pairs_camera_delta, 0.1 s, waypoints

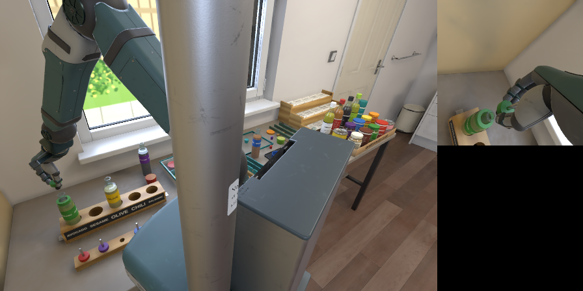R -533 117 719, -1 85 53, -93 -21 31, 23, tips 15 27 125, 21 65 126, 3 66 126. Base. Camera 1518, 2 -85 -53

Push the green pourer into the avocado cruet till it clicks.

position x=-1 y=+19 z=+10 rotation rx=+0.2 ry=+0.0 rz=+0.2 grip=-15 thumb thumb_x=+2 thumb_y=+22 thumb_z=-7 index index_x=-1 index_y=-14 index_z=-5 middle middle_x=+1 middle_y=-8 middle_z=-3
